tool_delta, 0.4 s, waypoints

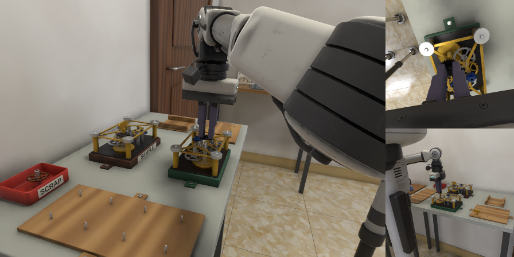R 41 184 514, 0 100 0, -96 -1 29, 11. Base. Camera 294, 2 33 94, 100 -6 0

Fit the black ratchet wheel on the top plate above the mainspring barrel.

R500500509500500500497 B500500500
